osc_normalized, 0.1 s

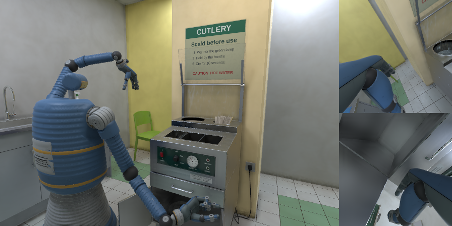R 249 -979 378, 21 -97 15, 97 22 9, 37, tips 26 31 198, 27 119 200, 11 70 119, -19 65 106. L 599 -43 1114, 0 0 -100, -100 0 0, 154, tips 26 17 196, 37 -167 198, 7 -168 200, -22 -169 194. Camera -804 -1235 1147, 87 48 -15, 48 -88 0

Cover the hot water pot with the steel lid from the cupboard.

[0.007, 0.019, -0.020, 0.012, 0.007, 0.013, 0.52, 0.000, 0.000, 0.000, 0.000, 0.000, 0.000, 0.000, 0.000, 0.000, 0.000, 0.000, 0.000, 0.000, 0.000, 0.000, 0.000, 0.000, 0.000, -1.00, 0.000, 0.000, 0.000, 0.000, 0.000, 0.000, 0.000, 0.000, 0.000, 0.000, 0.000, 0.000]
